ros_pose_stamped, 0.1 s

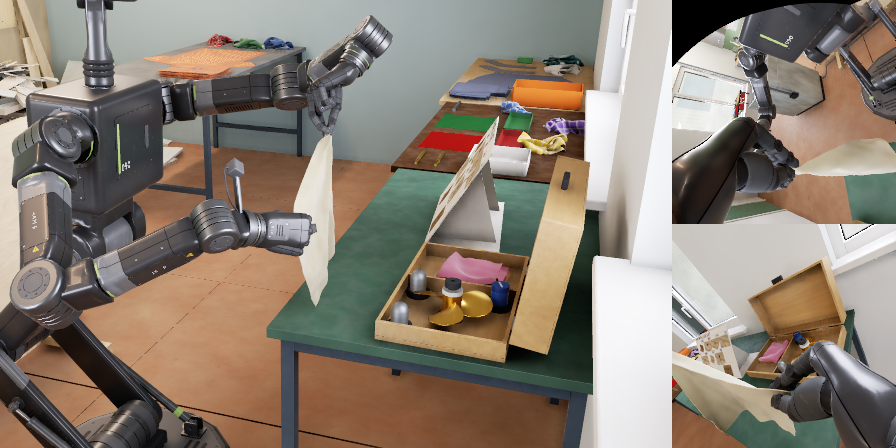R 514 -159 1038, -10 92 -38, 99 11 0, 0, tips 15 37 125, 25 48 125, 8 49 126, -10 43 56, -22 42 51. L 506 52 1174, 20 -43 -88, 89 46 -3, 0, tips 15 -43 125, 26 -49 125, 8 -50 126, -10 -43 56, -22 -42 51. Base. Camera 930 -1431 1556, -24 90 -36, 96 27 2
right_pose: {position: {x: 0.5142, y: -0.1587, z: 1.0377}, orientation: {x: -0.555, y: -0.616, z: -0.373, w: 0.416}}
right_gripper: {position: 0.0000}
right_thumb: {thumb_x: 0.0153, thumb_y: 0.0369, thumb_z: 0.1255}
right_index: {index_x: 0.0250, index_y: 0.0476, index_z: 0.1249}
right_middle: {middle_x: 0.0082, middle_y: 0.0485, middle_z: 0.1264}
right_ring: {ring_x: -0.0104, ring_y: 0.0429, ring_z: 0.0560}
right_little: {little_x: -0.0220, little_y: 0.0420, little_z: 0.0510}
left_pose: {position: {x: 0.5060, y: 0.0524, z: 1.1744}, orientation: {x: 0.500, y: 0.831, z: -0.138, w: 0.201}}
left_gripper: {position: 0.0000}
left_thumb: {thumb_x: 0.0153, thumb_y: -0.0433, thumb_z: 0.1248}
left_index: {index_x: 0.0259, index_y: -0.0491, index_z: 0.1254}
left_middle: {middle_x: 0.0079, middle_y: -0.0498, middle_z: 0.1257}
left_ring: {ring_x: -0.0100, ring_y: -0.0429, ring_z: 0.0558}
left_little: {little_x: -0.0219, little_y: -0.0415, little_z: 0.0506}
base: {forward: 0.0000, left: 0.0000, turn_left: 0.000}

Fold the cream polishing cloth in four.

right_pose: {position: {x: 0.5132, y: -0.1619, z: 1.0433}, orientation: {x: -0.564, y: -0.621, z: -0.364, w: 0.406}}
right_thumb: {thumb_x: 0.0170, thumb_y: 0.0589, thumb_z: 0.1175}
right_index: {index_x: 0.0212, index_y: 0.0390, index_z: 0.1217}
right_middle: {middle_x: 0.0055, middle_y: 0.0386, middle_z: 0.1208}
right_ring: {ring_x: -0.0106, ring_y: 0.0432, ring_z: 0.0557}
right_little: {little_x: -0.0214, little_y: 0.0416, little_z: 0.0509}
left_pose: {position: {x: 0.5044, y: 0.0538, z: 1.1727}, orientation: {x: 0.504, y: 0.829, z: -0.137, w: 0.201}}
left_thumb: {thumb_x: 0.0170, thumb_y: -0.0625, thumb_z: 0.1171}
left_index: {index_x: 0.0206, index_y: -0.0392, index_z: 0.1207}
left_middle: {middle_x: 0.0050, middle_y: -0.0405, middle_z: 0.1201}
left_ring: {ring_x: -0.0100, ring_y: -0.0425, ring_z: 0.0559}
left_little: {little_x: -0.0212, little_y: -0.0408, little_z: 0.0512}
